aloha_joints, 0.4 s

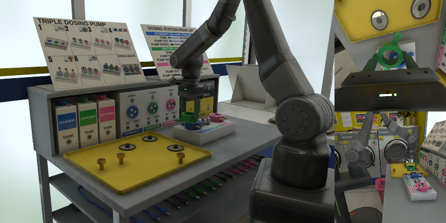R joints 24 38 87 0 55 95, 482 -260 125, 0 0 -100, 87 -49 0, 71. Torso joints 468. Base. Camera 93 826 418, 40 -88 -24, -91 -42 1
[0.419, 0.662, 1.524, 0.002, 0.955, 1.662, 0.65, 0.468, 0.000, 0.000, 0.000]

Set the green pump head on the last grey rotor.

[0.515, 0.673, 1.476, 0.000, 0.989, 1.876, 0.53, 0.468, 0.000, 0.000, 0.000]
